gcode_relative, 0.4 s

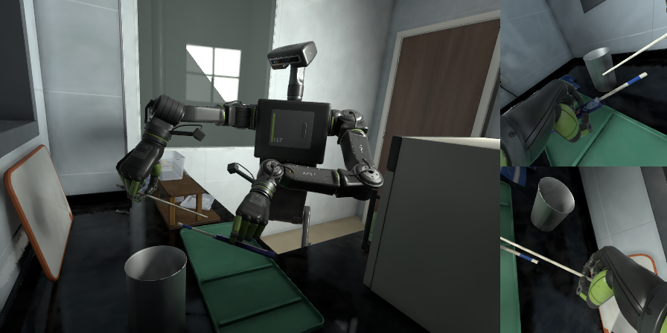R 587 -323 984, -21 -16 -96, 97 -15 -19, 0, tips 17 37 106, 19 52 108, 7 44 63, -10 42 56, -22 41 51. L 579 -99 897, 31 -28 -91, -95 -8 -29, 9, tips 17 -30 107, 18 -62 108, 6 -45 63, -10 -43 56, -22 -42 51. Base. Camera 1099 21 1214, -96 -17 -23, -19 98 7

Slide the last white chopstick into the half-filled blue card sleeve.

T1 G91 G1 X-13.6 Y8.0 Z-14.1 A-4.0 B-0.3 C-1.0 S0.0
T2 G91 G1 X0.0 Y0.0 Z0.0 A0.0 B0.0 C0.0 S0.0
